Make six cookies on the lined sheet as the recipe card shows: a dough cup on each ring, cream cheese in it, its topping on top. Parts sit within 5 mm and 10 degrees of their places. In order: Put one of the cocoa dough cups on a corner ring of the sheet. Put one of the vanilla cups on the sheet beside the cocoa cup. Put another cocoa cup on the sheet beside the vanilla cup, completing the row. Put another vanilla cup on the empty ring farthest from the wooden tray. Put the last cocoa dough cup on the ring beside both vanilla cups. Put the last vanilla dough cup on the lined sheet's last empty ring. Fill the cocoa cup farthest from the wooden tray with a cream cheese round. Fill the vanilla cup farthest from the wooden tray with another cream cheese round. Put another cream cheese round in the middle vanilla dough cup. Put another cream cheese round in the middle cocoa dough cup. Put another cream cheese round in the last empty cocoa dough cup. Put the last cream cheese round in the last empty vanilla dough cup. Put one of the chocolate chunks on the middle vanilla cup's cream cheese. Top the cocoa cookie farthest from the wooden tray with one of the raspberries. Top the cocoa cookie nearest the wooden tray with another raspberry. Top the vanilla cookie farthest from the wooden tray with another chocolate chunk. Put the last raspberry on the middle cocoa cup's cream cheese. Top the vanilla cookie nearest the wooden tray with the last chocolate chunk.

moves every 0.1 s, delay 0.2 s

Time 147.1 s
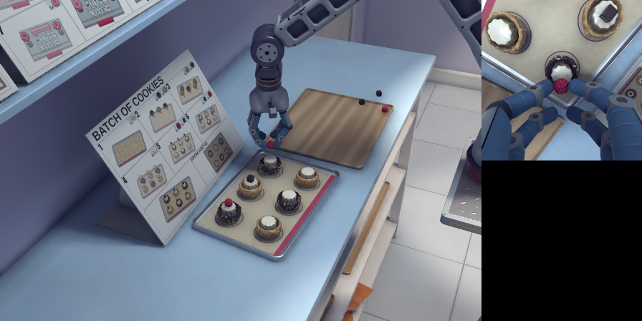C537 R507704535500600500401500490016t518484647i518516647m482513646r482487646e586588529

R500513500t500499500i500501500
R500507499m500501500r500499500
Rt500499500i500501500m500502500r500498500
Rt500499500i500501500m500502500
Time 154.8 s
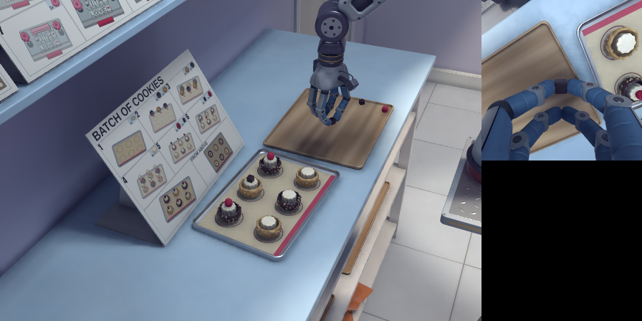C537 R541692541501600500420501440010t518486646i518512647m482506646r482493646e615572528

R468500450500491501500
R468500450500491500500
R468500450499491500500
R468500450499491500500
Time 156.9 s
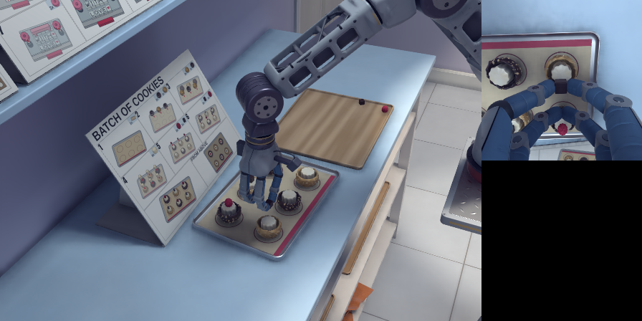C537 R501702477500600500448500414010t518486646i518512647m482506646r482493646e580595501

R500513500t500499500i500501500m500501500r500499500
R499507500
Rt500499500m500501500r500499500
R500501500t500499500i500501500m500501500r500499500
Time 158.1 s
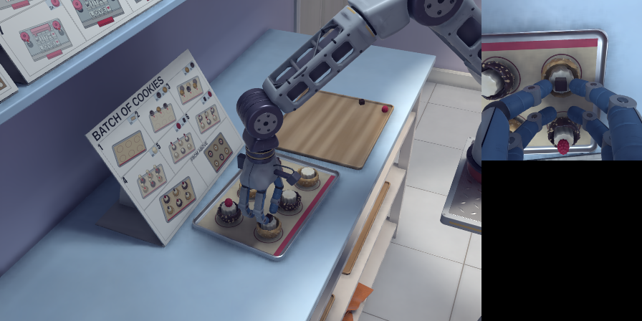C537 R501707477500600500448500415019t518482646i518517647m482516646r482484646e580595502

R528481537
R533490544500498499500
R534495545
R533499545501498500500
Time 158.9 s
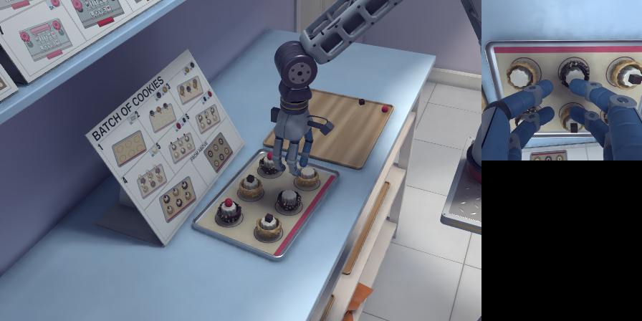C537 R523697507499600500451499413018t518483646i518517647m482517646r482483646e602578517

R534501545
R534500546501498499500
R534500546
R534500545500498500500
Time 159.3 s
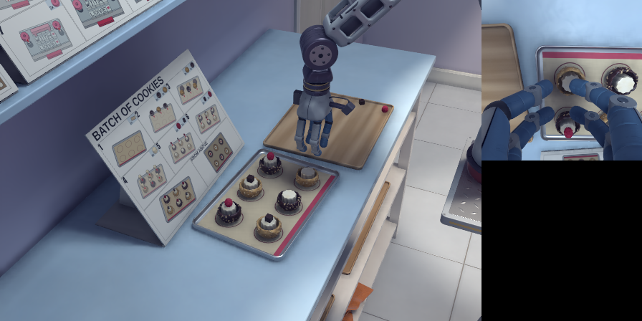C537 R537697525500600500453500412018t518483646i518517647m482517646r482483646e612574524

R534500545
R534500545501498500500
R534500545
R534500545501498499500
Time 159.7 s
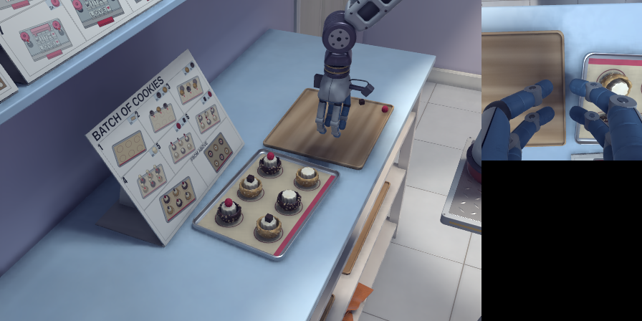C537 R550697544499600499455499411018t518483646i518517647m482517646r482483646e621571529

R534500546
R533500546501498499500
R534500545
R534502545501498499500
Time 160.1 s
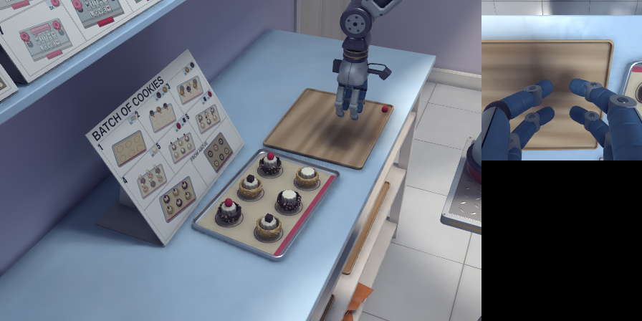C537 R564697562500600499457499410018t518483646i518517647m482517646r482483646e628569533

R534503545
R533505546501498500500
R533508545
R530513541501499499500
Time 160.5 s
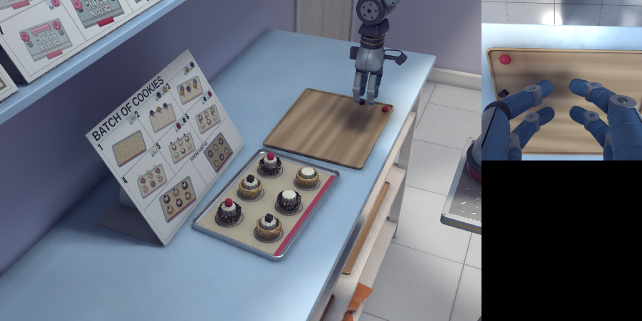C537 R578697580500600499459499409018t518483646i518517647m482517646r482483646e632569538

R525517534
R516517522501499499500
R508515511
R502509503
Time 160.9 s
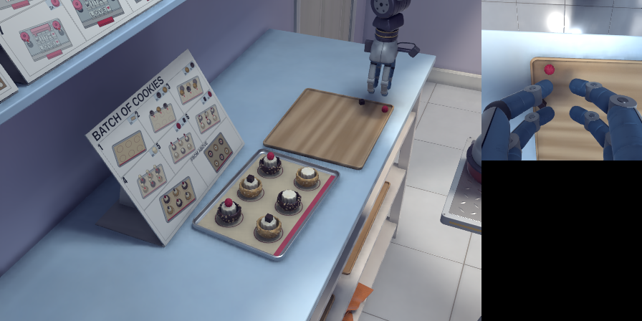C537 R589703595500600500460500408018t518483646i518517647m482517646r482483646e631571546

hold
R500500500500500500500
hold
hold
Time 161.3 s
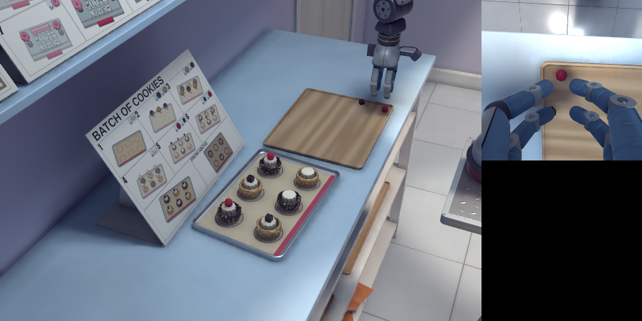C537 R590706597500600500461500408018t518483646i518517647m482517646r482483646e630572548

R498505500500497500500
R497511499500493500500
R497519499500489500500
R498522499500487500500
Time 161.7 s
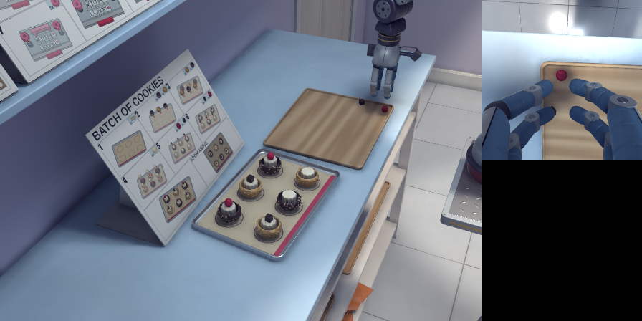C537 R590707597500600500464500407018t518483646i518517647m482517646r482483646e628572550

R499523500500490500500
R500520500
R500515500
R500510500t500501500i500497499m500499500r500501500
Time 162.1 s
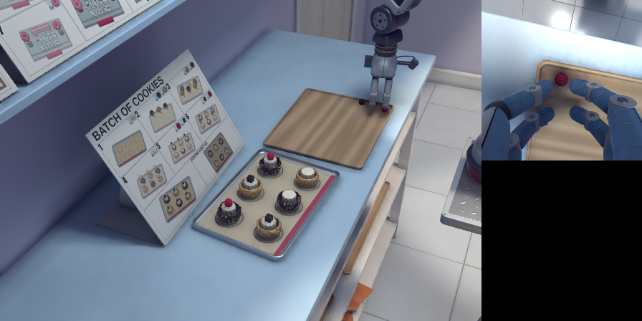C537 R589716597500600500477500403018t518483646i518517647m482517646r482483646e623575556

R500505500t500505500i500494499m500496500r500504500
R500503500
Rt500499500i500500499m500496500r500504500
Ri500500499m500496500r500504500
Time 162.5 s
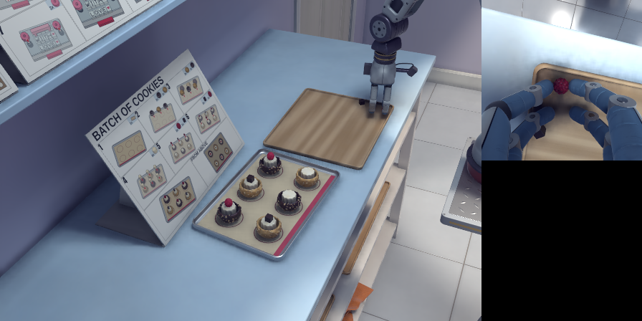C537 R589719597500600500477500403015t518484647i518515647m482515646r482485646e622577557

Rt500503499i500498499m500499500r500501500
R500499500
R500494500i500497500m500501500
R500486500
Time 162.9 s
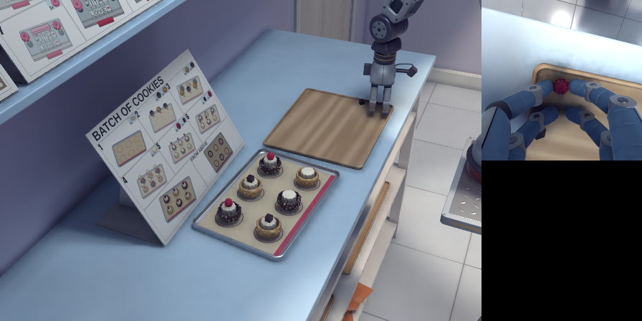C537 R589720597500600500477500403015t518484647i518516646m482512646r482488646e622577558

R499473499500501500500
R497461496500503500500
R491453488500506500500t500502500
R485454480500508500500
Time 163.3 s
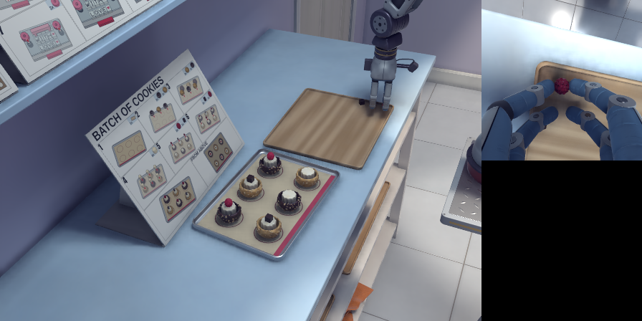C537 R589712596500600500476500403015t518485647i518516647m482512646r482488646e627573550

R477463470500510500500
R471474463500510500500
R467486457499511500500
R466495455499511500500
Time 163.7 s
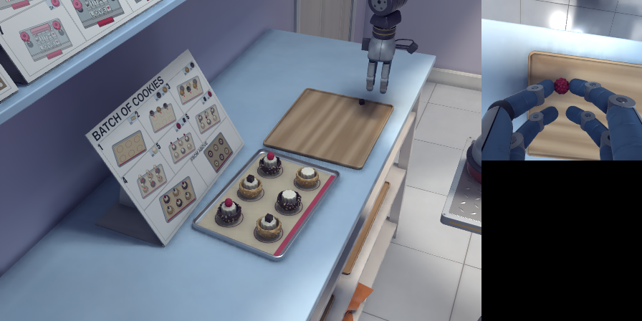C537 R582695587500600501465501406015t518485647i518516647m482512646r482488646e633569537

R465500455499511500500
R465501455499511501500
R465501454499512501500
R465501454499512501500
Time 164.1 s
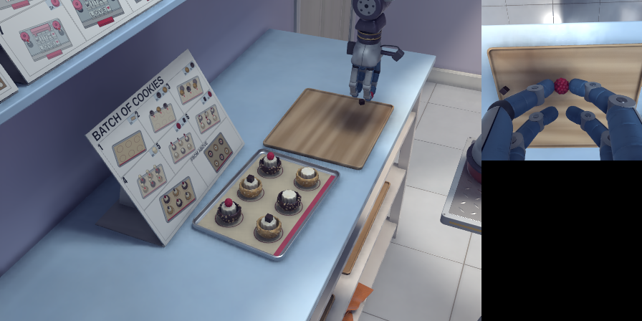C537 R568693569501600501451501413015t518485647i518516647m482512646r482488646e630569533

R464500454499512501500
R464501455499512500500
R464501455499512500500
R465501455499512500500
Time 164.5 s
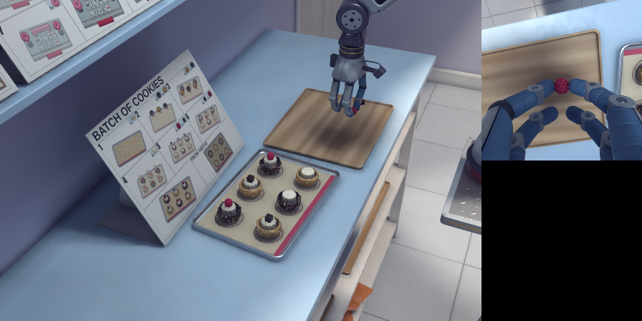C537 R554692551500600501437501422015t518485647i518516647m482512646r482488646e624570529

R465500454499512501500
R465501454499511501500
R465501454499511501500
R465502455499511500500
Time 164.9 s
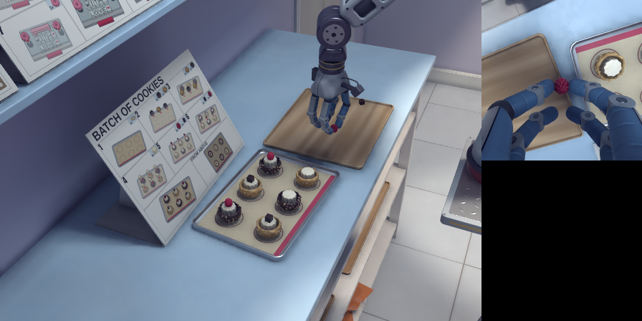C537 R540693532500600500425501434015t518485647i518516647m482512646r482488646e614573525

R465503455499511500500
R466504456500510500500
R468506458500509501500
R472509463499507501500
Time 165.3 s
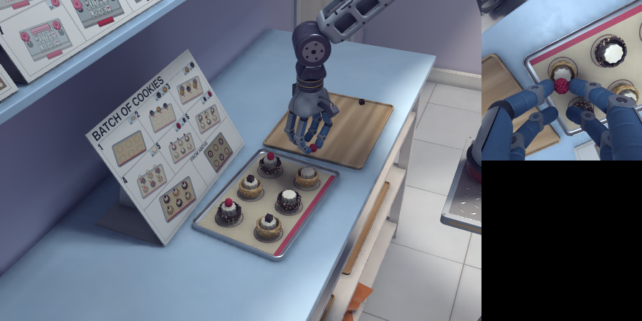C537 R526694514501600500416501446015t518485647i518516647m482512646r482488646e602578518

R481511475499505501500
R489511486
R496506495500501500500
R498502498499501500500
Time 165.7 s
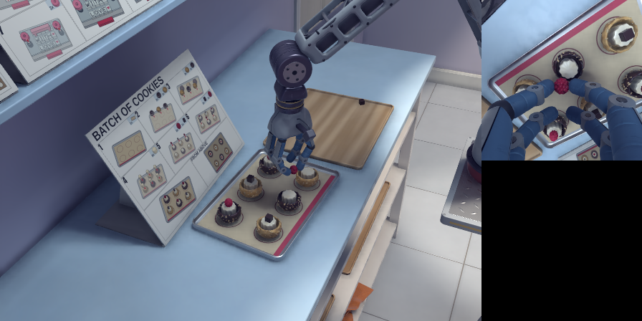C537 R516697501500600500411500454015t518485647i518516647m482512646r482488646e594583513

R500500500
hold
hold
R500507501
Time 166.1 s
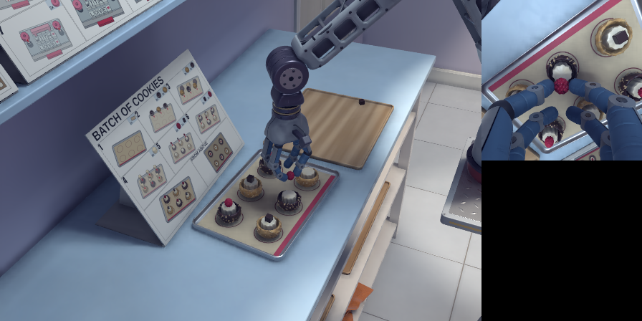C537 R516698500500600500411500455015t518485647i518516647m482512646r482488646e594583513

R499516501
R499524501
R500525501t500501499i500497499
R500520501i500499500
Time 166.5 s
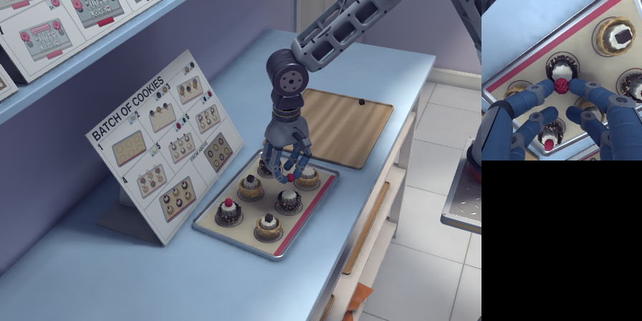C537 R515702500500600499411500455015t518485647i518516647m482512646r482488646e591585513

R500513500t500499500i500501500
R499507500m500501500r500499500
R500503500t500499500i500501500m500502500r500498500
R500501500t500499500i500501500m500502500r500498500
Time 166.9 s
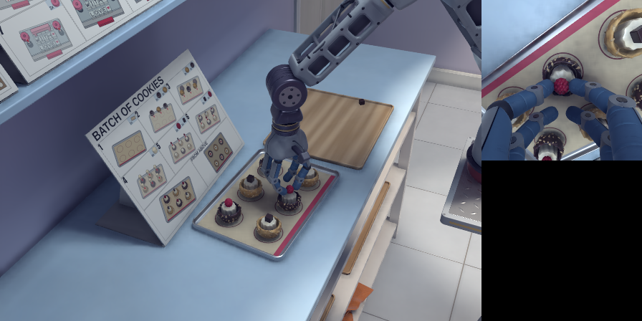C537 R516710501500600499411500455017t518484647i518517647m482512646r482487646e588587513

Rt500497500i500503500m500504500r500496500
Rt500497500m500504500r500496500
R500499500i500501499m500504500r500496500
R500494500t500500499
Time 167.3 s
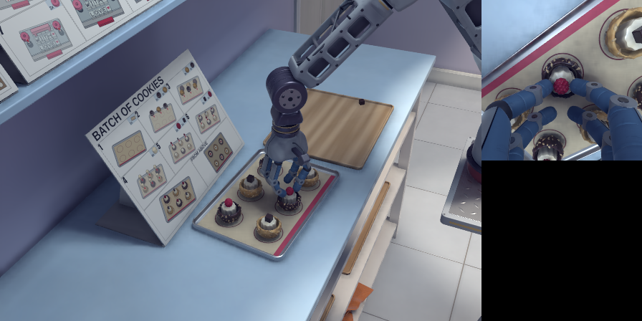C537 R515710501500600499411500455021t518482647i518519647m482515646r482484646e588587513

R501487501
R504477506501501500500
R509470515501503500500
R517473528500506500500
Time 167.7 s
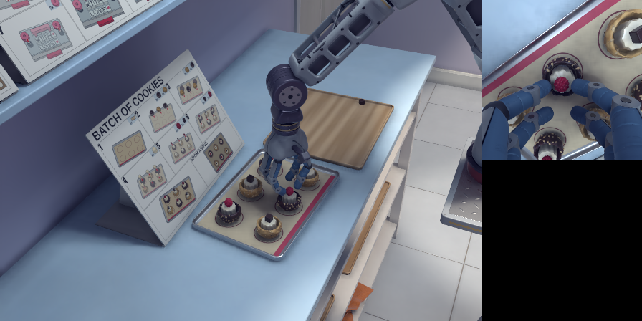C537 R516707501500600500411500455022t518481646i518519646m482519646r482481646e591585513

R524481540500508500500
R528490547500509500500
R529495549500510500500
R529499550500511500500
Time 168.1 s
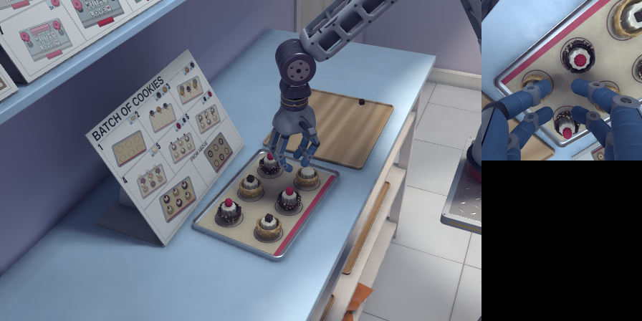C537 R523697513500600500407500463022t518481646i518519646m482519646r482481646e601578520

R529500550500511499500
R529500549501511499500
R529501549501512499500
R530500549501512500500
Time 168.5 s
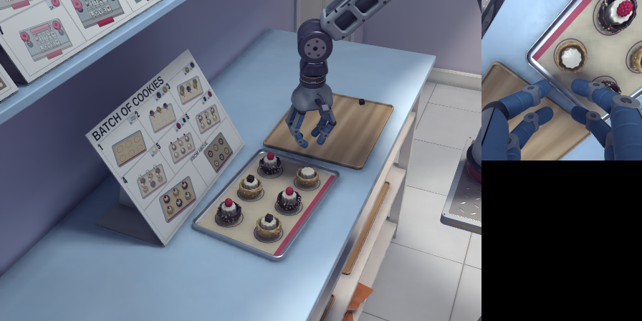C537 R535697533500600499403500477022t518481646i518519646m482519646r482481646e610574527

R529500550500512500500
R529499549500512500500
R529501549501512499500
R530500549501512499500
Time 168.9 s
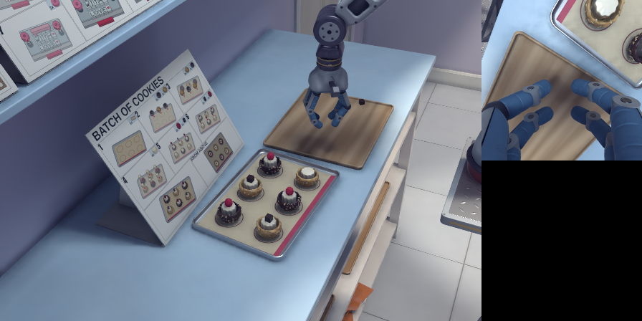C537 R547696553500600499400500494022t518481646i518519646m482519646r482481646e617572533

R529501549501512499500
R529500550501512500500
R529500550501511500500
R529501549501511500500
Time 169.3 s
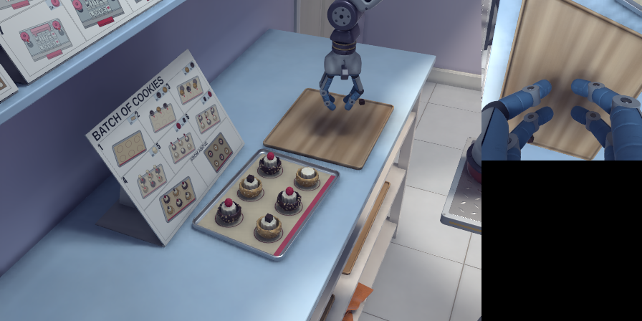C537 R558697573500600499401500510022t518481646i518519646m482519646r482481646e622572539

R529503549501511499500
R529505549500511499500
R529508548500510499500
R526512544501509500500
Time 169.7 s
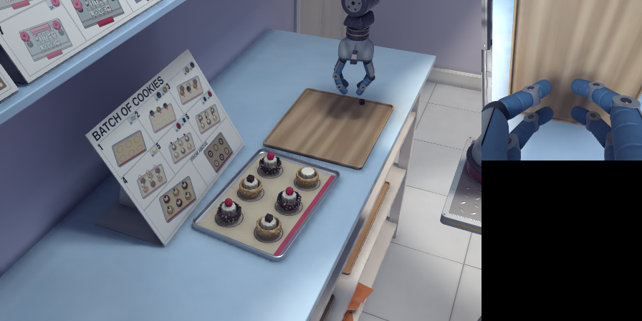C537 R570697593500600500403500526022t518481646i518519646m482519646r482481646e624573547

R522516537501507500500
R514517524501505500500
R507515512501503499500
R502508504
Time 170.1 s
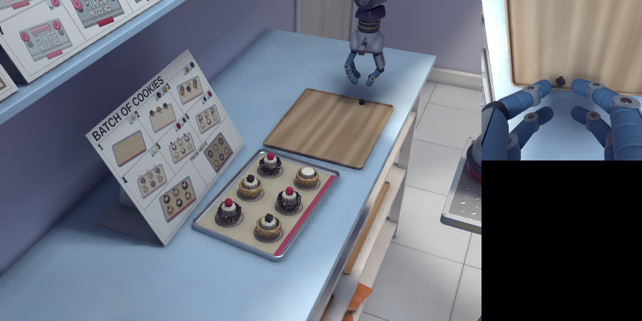C537 R580703610500600499407500537022t518481646i518519646m482519646r482481646e624576557

R500503502500501500500
R500500500
hold
hold
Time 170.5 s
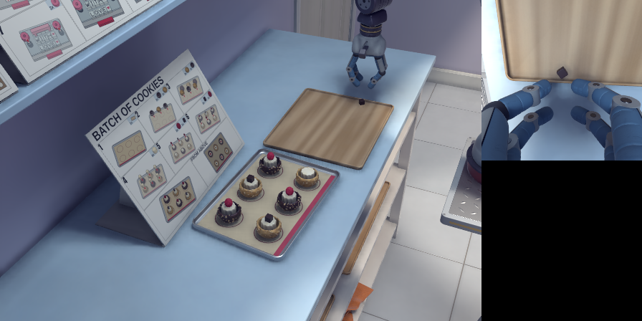C537 R581706612500600500408500539022t518481646i518519646m482519646r482481646e623577558

R499505500
R500511500
R500519500
R500524499
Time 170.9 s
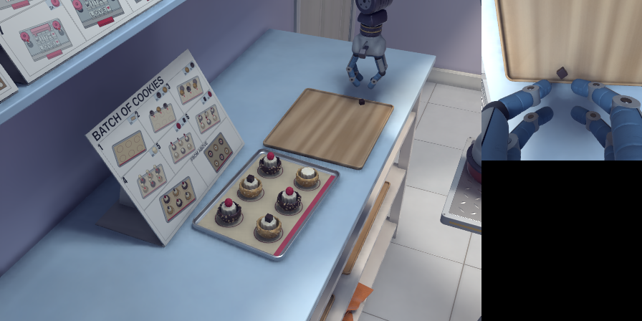C537 R581707612500600500408500539022t518481646i518519646m482519646r482481646e622577559

R500525499
R500520500
R500513501
R500509500t500501500i500499500m500499500r500501500
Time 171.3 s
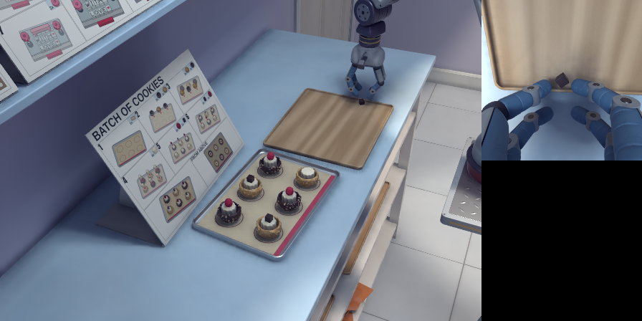C537 R581716611500600499408500539022t518481646i518519646m482519646r482481646e618581564

R500505500t500504500i500496500m500496500r500504500
Rt500504500
R500501500t500504500i500496500m500496500r500505500
Rt500504500i500496500m500496500r500505500
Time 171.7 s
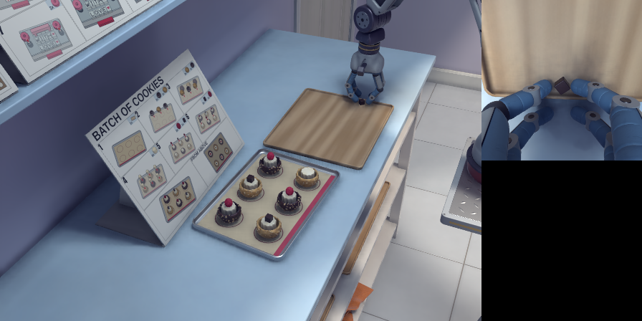C537 R581719612500600500408500539017t518483646i518517646m482517646r482483646e617582566

Rt500504500i500496500m500496500r500505500
R500499500t500499500i500501500m500496500r500505500
R500494500i500501500m500495500r500505500
R500487500m500495500r500505500
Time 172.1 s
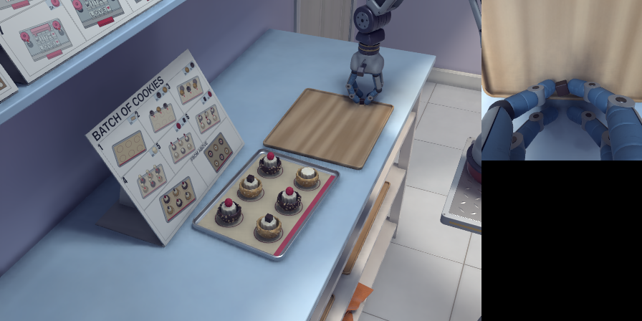C537 R581719612500600500408500539012t518487647i518515647m482512646r482489647e617582566

R499474498501498500500m500495500r500505500
R497463496500495500500i500499500m500498500r500501500
R493455488500491500500t500504499i500493498m500495498r500505498
R489455481500487500500t500501500i500498500m500498500r500503500
